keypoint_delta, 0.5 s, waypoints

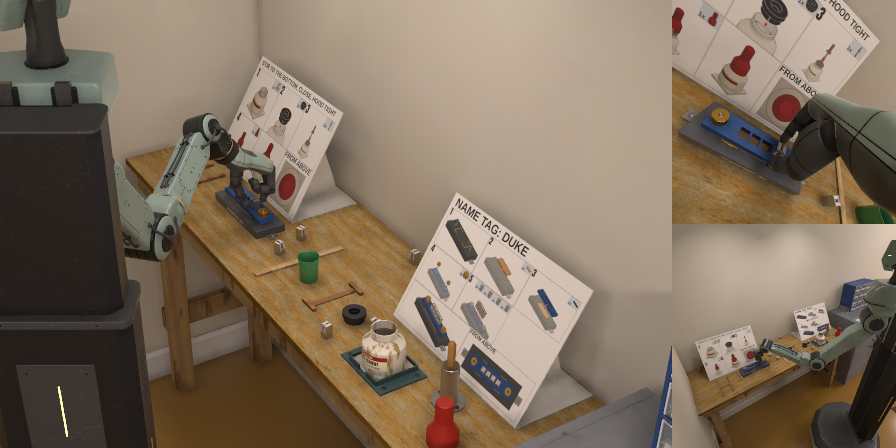R -202 1301 2284, 3 100 3, 88 -4 48, 13, tips 19 33 148, 20 80 150, 8 50 86, -13 49 77. Base. Camera 1366, 0 52 86, 100 0 0

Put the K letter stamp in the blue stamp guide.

R509471481500501490498501509t500498501i500503500m500501503r500500502 B500500500
